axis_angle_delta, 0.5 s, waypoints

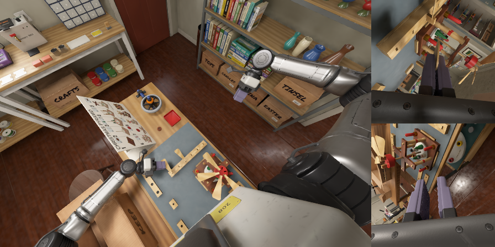R 337 -432 330, -24 61 -76, 51 -58 -63, 16. L 312 45 115, -44 -81 -39, 8 -46 88, 1. Base. Head -35 68. Camera 207 -33 833, 31 -22 -93, -57 -82 0

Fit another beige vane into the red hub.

right position: 0.0 0.0 0.0
left position: -4.8 -9.9 16.2; rotation: -0.07 0.25 -0.97 18.7; gripper: 0.0
base: 0.0 0.0 0.0
